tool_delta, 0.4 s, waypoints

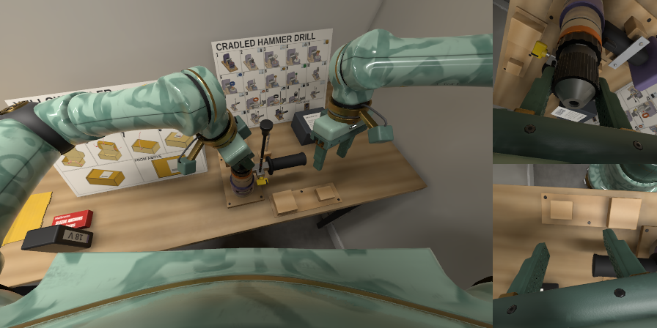R 202 363 233, 11 97 -20, -88 0 -48, 65. L -8 358 235, 31 93 19, -52 0 85, 47. Base. Camera 553, 0 86 51, 100 0 0

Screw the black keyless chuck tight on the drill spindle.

R500500500 L502498498541499601496 B500500500
